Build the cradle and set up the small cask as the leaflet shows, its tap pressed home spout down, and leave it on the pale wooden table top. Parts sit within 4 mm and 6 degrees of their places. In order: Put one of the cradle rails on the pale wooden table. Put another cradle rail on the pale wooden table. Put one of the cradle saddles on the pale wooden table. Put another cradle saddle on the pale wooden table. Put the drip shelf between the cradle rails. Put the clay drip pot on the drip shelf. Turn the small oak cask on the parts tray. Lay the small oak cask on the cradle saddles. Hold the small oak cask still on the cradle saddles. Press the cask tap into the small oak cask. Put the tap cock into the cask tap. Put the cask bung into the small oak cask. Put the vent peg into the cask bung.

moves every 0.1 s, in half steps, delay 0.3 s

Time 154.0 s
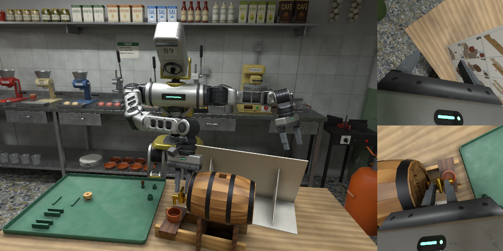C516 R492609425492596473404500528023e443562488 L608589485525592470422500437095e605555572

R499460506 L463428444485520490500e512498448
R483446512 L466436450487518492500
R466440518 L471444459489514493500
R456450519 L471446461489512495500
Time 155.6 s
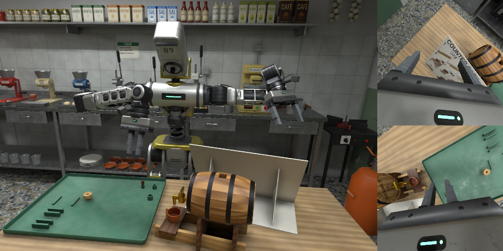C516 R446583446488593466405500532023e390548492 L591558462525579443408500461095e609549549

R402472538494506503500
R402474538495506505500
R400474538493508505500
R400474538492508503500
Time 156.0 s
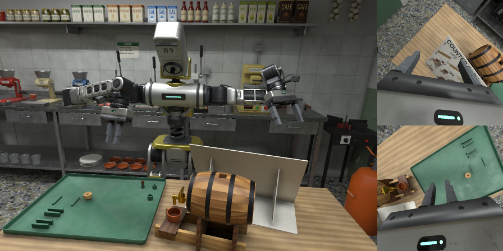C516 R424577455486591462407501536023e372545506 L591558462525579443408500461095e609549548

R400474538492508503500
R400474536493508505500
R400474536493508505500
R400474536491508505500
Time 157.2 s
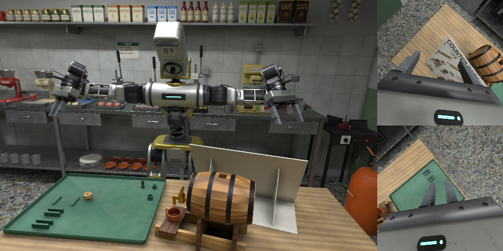C516 R360560480469580449415501552023e349546566 L591558462525579443408500461095e609549548

hold
hold
hold
B499500497
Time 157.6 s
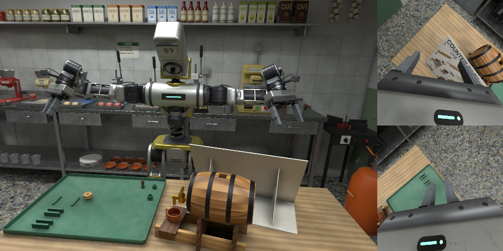C516 R353558482466578448416500554023e350546572 L591558462525579443408500460095e609549548

B496500486
B493500472
R498500502 L498498500 B491500458
R496500503 B489501446
R498500502 L498500498 B486501437
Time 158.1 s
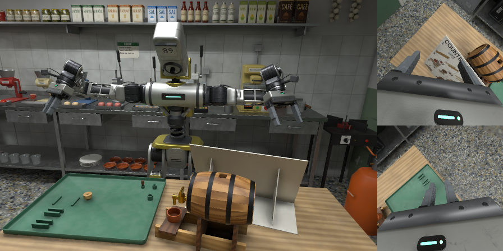C516 R351558486465578449417500556023e350546575 L588558459523579443407500463095e609549547

B485501432
L498500501500502500500 B485501430
R500500500 B485501431
B485501434
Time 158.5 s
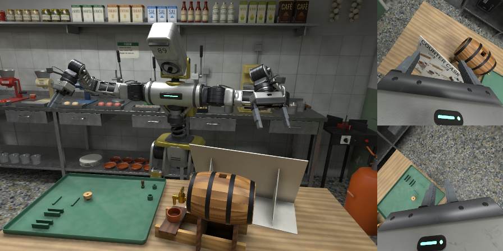C516 R340558516457579456428500570023e354546600 L568558447513579440402500480095e605549531

B487501441
R500500500 B490500452
L502500499 B492500464
B495500478
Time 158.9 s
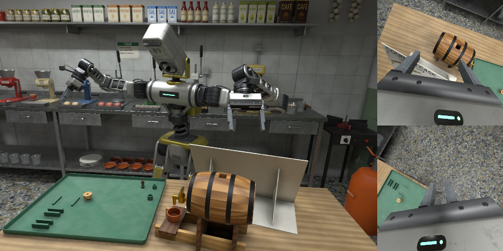C516 R334558553448578466445500583023e366546633 L543558438499579438400500502095e596549512

R500500497 L503500500 B498500491
L503500500500498500500
hold
R500500500 L500500500
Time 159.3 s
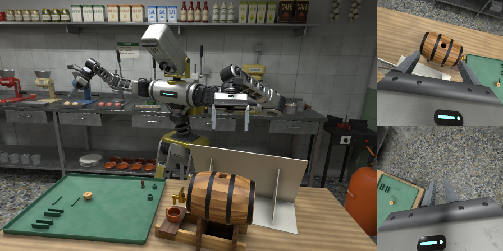C516 R333558570445578471453500588023e375546650 L531558436493579439401501511095e589549503

hold
hold
E503499
E522496
E551491
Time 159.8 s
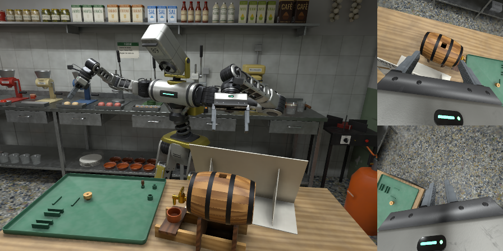C516 R333558570445578471453500588023e375546650 L531558436494579438401501510095e589549503

E581486
E595484
E587485
E560489
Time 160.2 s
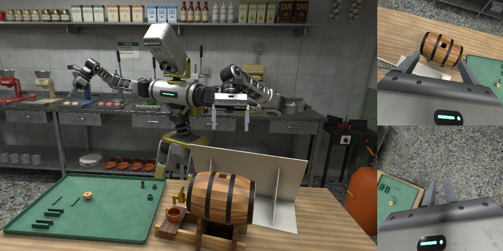C516 R333558570445578471453500588023e375546650 L531558436494579439401501510095e589549503

hold
hold
hold
hold
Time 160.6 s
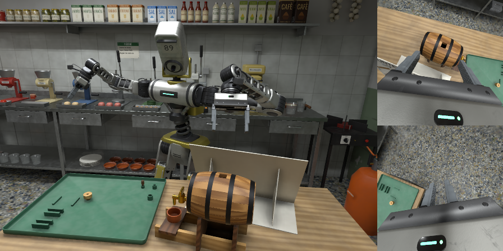C516 R333558570445578471453500588023e375546650 L531558436494579439401501510095e589549503

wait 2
L482508504500504500461
L461518507502508500500
L437530512504512499500
L417538517504516499500
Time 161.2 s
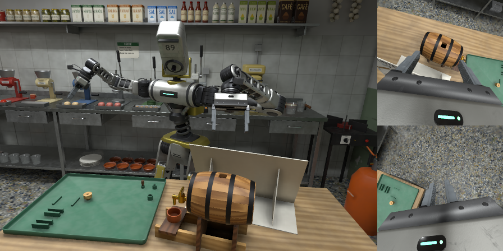C516 R333558570445578471453500588023e375546650 L531558436494579439401501510095e589549503

L408544520504518499500
L406546522504518499500
L406546522504518499500
L404546525504520499500
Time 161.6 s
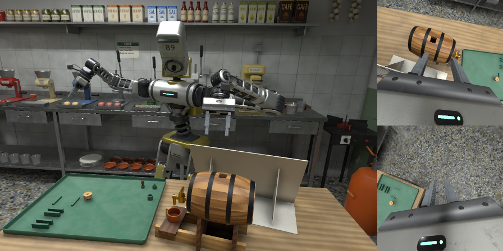C516 R333558570445578471453500588023e375546650 L518564439489580441402501519056e586547498

L407546526504520499500
L407546526504518499500e443490451
L407546526504518499500e433492450
L407544526504518499500
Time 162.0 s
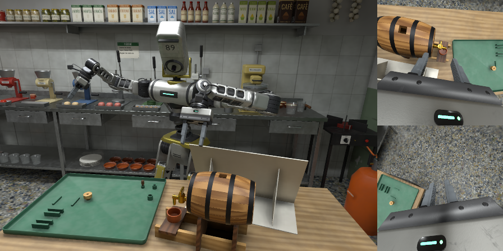C516 R333558570445578471453500588023e375546650 L497575444482582445406501533056e576545487

L409546526504516499500
L409546526504516499500
L407546526502516500500
L409546526502516498500
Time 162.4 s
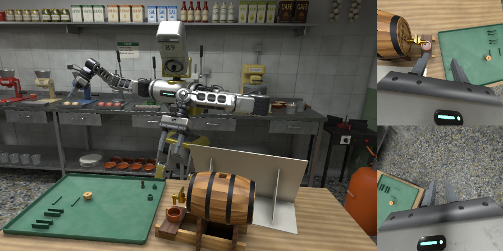C516 R333558570445578471453500588023e375546650 L476585450475584451411500546056e561544476

L416542523504514497500
L424536520502512500500
L436532517502510500500e438506490
Re500502500 L442530516502508500500e443508495
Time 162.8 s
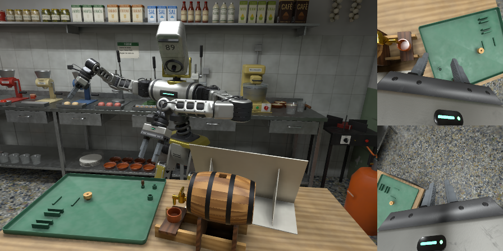C516 R333558570445578471453500588023e375546650 L455595456471585456417501556056e542548468

L430534517502510500500e433520499
Re502496502 L416542521502512500500e422522502
L410546524502514500500
L408544524502514498500
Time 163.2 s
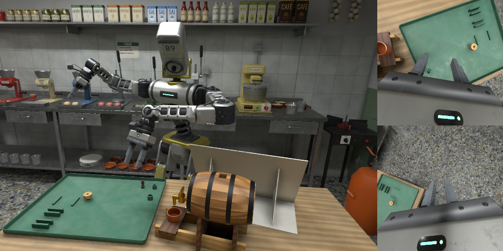C516 R333558570445578471453500588023e374547650 L440603461469586460422500562056e527550466

L406544524502512498500
L407544526502512500500
L411542526502512500500
L418542521500510500500
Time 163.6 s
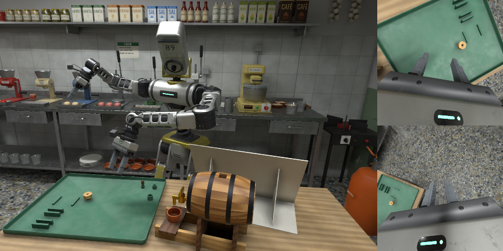C516 R333558570445578471453500588023e375546650 L421613466466587465428500570056e509556468

L437544508500508500500
L459542497
L481532492
L493518493
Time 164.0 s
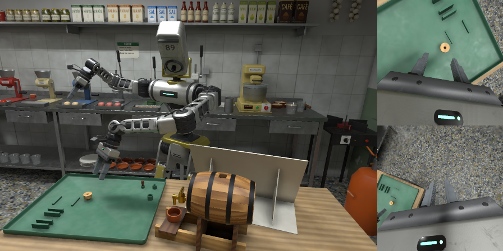C516 R333558570445578471453500588023e375546650 L401623472465588469434500575056e490562475

L497508496
L497504496
hold
L500500500
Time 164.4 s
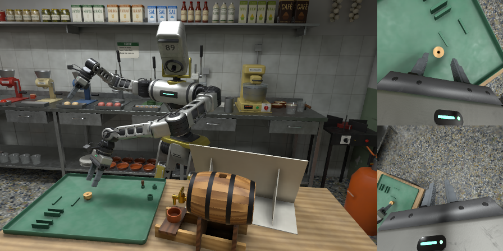C516 R333558570445578471453500588023e375546650 L395630471464588470436500577056e485566480

hold
hold
hold
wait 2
L500498498
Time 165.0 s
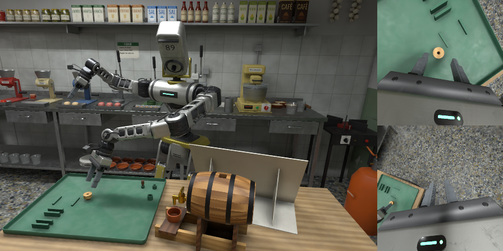C516 R333558570445578471453500588023e375546650 L395630471464588470436500577056e485566480

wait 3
L499516494
L496532488
L490540485
L486540488
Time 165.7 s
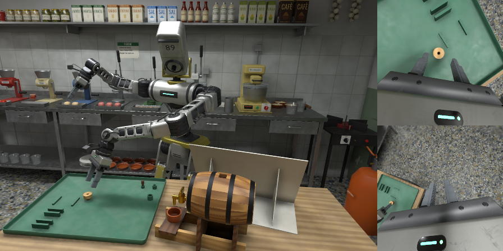C516 R333558570445578471453500588023e375546650 L395630470464588470436500577056e485566480

L489532489
L491522493
L496512497
hold
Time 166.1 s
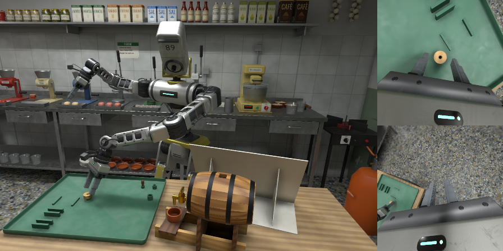C516 R333558570445578471453500588023e375546650 L393638467464588470436500576056e482570483

hold
L500500498500500500460
L500500498500500500460
L500500500500500500460
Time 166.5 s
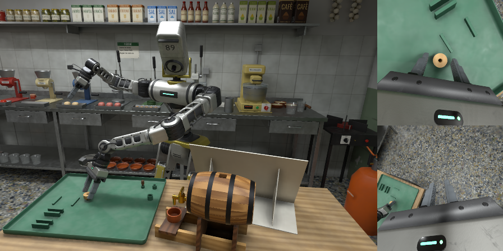C516 R333558570445578471453500588023e375546650 L392641467464588470436500577056e481572485

hold
hold
hold
L500480500
L502460500
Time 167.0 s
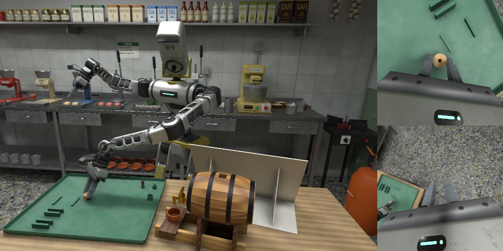C516 R333558570445578471453500588023e375546650 L392641466464588470436500577032e481572485

L511440494
L526428486502498500500e534456465
L551428475502496500500e553450455
L574436466502494498500e570458452
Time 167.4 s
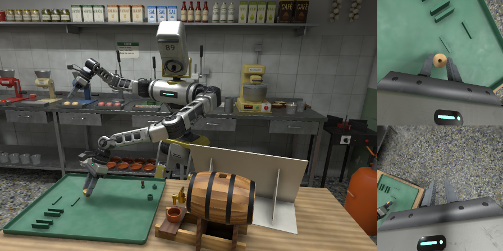C516 R333558570445578471453500588023e375546650 L392635466464588470436500577032e481570483

L584440463504492497500
L584440463504492497500
L586442463502492498500
L588444462502494498500
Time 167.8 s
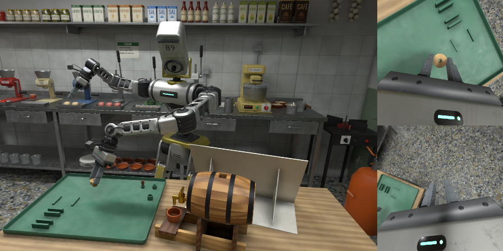C516 R333558570445578471453500588023e375546650 L405620460465589469433500574032e493560474

L590448462502494498500
L590450462502494498500
L592452462502494498500
L594452461500494500500
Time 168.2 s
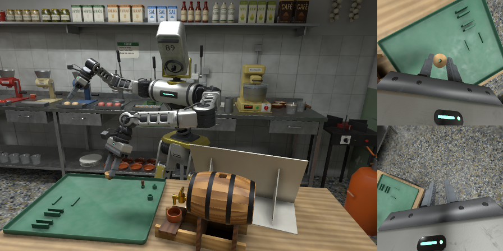C516 R333558570445578471453500588023e375546650 L424607452468589469429499571032e511553467

L594454463500494500500e586478509
L594456463e585474515
L594458463500496500500e581484520
L594460465500494500500e578492524
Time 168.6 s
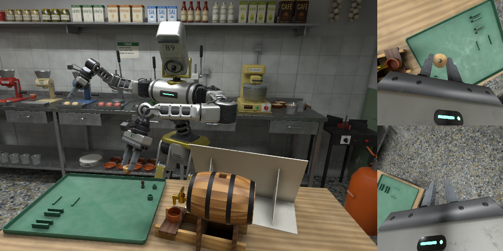C516 R333558570445578471453500588023e375546650 L444596443470590467426499567032e531549466

L596460465500492500500
L596462465500492500500
L596462465500492500500
L596462465500490500500
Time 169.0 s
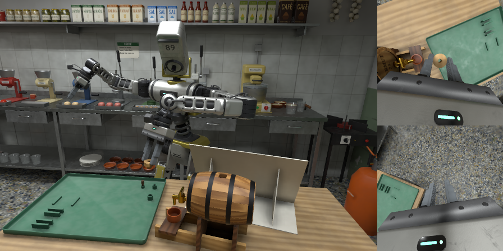C516 R333558570445578471453500588023e375546650 L465586435471589466423499564032e549545470

L599464467500488500500
L599464467498488502500
L601466467498486502500
L601472467500486500500
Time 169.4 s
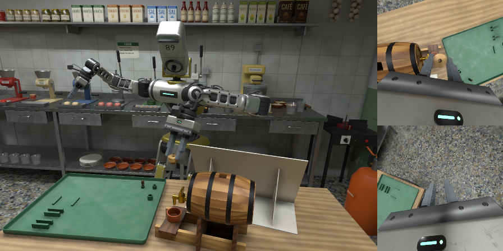C516 R333558570445578471453500588023e375546650 L487578427473589464419499559032e564544477

L601482467500486498500
L595492469500486498500
L574508476500488498500
L549524486498492498500
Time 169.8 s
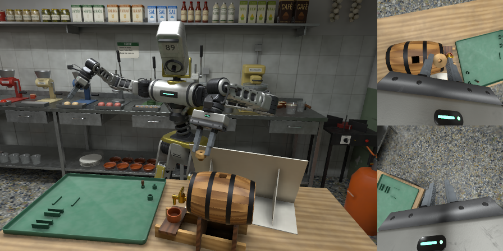C516 R333558570445578471453500588023e375546650 L509571419475589461413498550032e574545485

L523534493
L508536497500498500500
L500528500
L498516500
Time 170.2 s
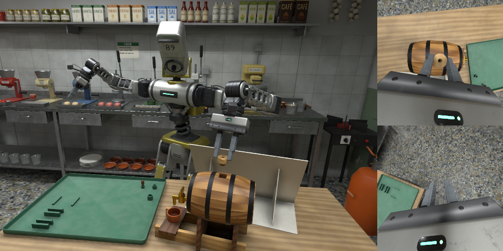C516 R333558570445578471453500588023e375546650 L524574415479589459410499543032e579546490

L500506500
L500502500
hold
hold
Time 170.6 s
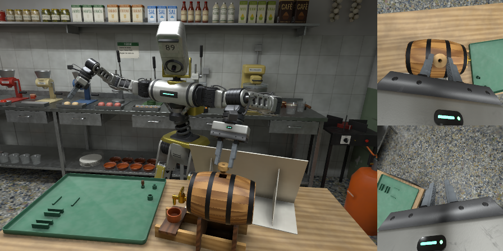C516 R333558570445578471453500588023e375546650 L524579415480589459410499543032e580547491

hold
L500508500
L500516500500498500500
L500516500
L500512500
L500512500
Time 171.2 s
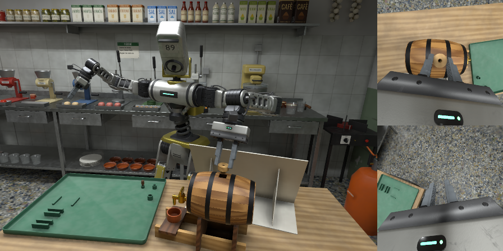C516 R333558570445578471453500588023e375546650 L524580415480589459410499543032e581547491

L500514500
L500512500
L500508500
L502506500
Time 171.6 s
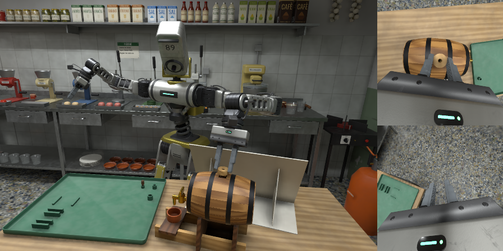C516 R333558570445578471453500588023e375546650 L524583415480589459409499542032e581547492

hold
hold
hold
hold
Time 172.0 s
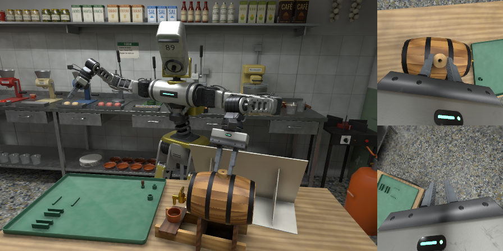C516 R333558570445578471453500588023e375546650 L524585415480589459409499542032e581547492

L500500500500500500516
hold
hold
hold
L501490504
